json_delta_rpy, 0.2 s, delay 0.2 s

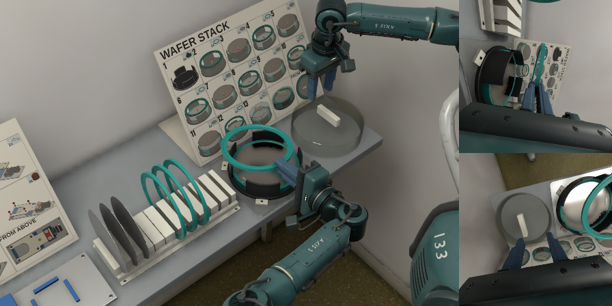R 536 -333 1041, 1 1 -100, 24 97 1, 44. L 498 -118 995, 96 -25 -10, 6 -13 99, 6. Base. Camera 83 564 1920, 42 -52 -74, -79 -61 -2

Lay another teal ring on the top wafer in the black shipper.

{"left": {"position": {"x": -2.0, "y": -8.4, "z": -8.4}, "rotation": {"roll": -0.7, "pitch": 0.5, "yaw": 0.3}, "grip": 0.00}}
